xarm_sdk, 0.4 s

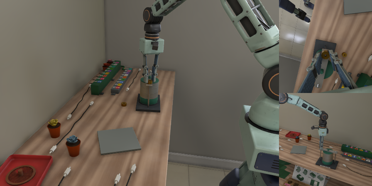R 493 -266 1022, 0 1 -100, 77 64 0, 27. Base. Camera 267 733 1391, 24 -88 -40, -96 -28 3
arm.set_servo_cartesian([492.7, -265.8, 1021.7, 179.8, -0.5, 129.7])
arm.set_gripper_position(165)
base.move(0.0, 0.0, 0.0)

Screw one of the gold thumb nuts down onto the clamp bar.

arm.set_servo_cartesian([492.6, -265.9, 1020.6, 180.4, -0.2, 77.8])
arm.set_gripper_position(111)
base.move(0.0, -0.1, 0.0)
